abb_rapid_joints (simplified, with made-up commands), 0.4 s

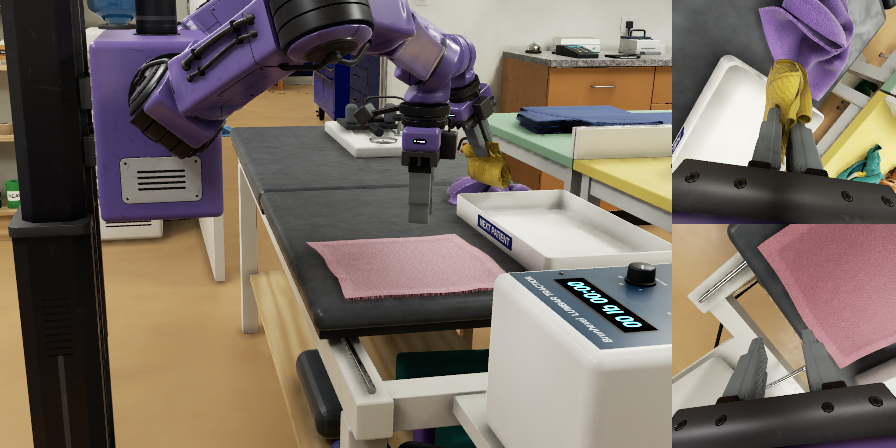R joints 141 55 45 126 -42 -89 108, 403 -213 141, 0 0 -100, 42 91 0, 39. L joints 135 -1 10 79 -24 -42 -22, 679 215 144, 45 17 -88, 78 40 48, 12. Torso joints 598. Base. Camera 38 -1263 439, 22 94 -28, 98 -22 1
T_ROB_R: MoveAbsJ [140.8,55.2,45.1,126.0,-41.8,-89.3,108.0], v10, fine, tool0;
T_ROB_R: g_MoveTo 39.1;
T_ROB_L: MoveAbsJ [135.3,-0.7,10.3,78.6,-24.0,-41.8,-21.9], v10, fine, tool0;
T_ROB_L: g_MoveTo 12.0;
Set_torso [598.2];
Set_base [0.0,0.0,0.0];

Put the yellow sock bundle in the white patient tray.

T_ROB_R: MoveAbsJ [140.7,55.2,45.1,126.0,-41.8,-89.3,108.0], v10, fine, tool0;
T_ROB_L: MoveAbsJ [115.2,4.0,23.4,52.4,-28.6,-43.4,-51.8], v300, fine, tool0;
T_ROB_L: g_MoveTo 6.9;
